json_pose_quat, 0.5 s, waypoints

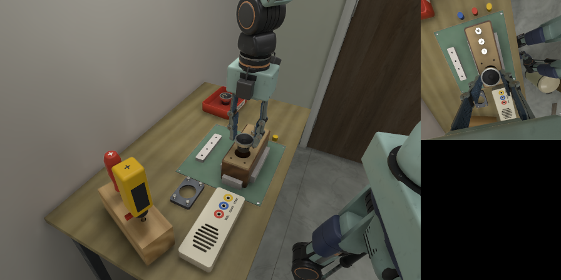R 357 -148 131, -1 0 -100, -97 26 1, 48. Camera 345 359 525, 15 -76 -64, -98 -21 2
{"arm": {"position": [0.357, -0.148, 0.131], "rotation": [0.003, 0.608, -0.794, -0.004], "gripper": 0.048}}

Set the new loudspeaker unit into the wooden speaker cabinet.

{"arm": {"position": [0.357, -0.148, 0.116], "rotation": [0.003, 0.607, -0.794, -0.003], "gripper": 0.036}}
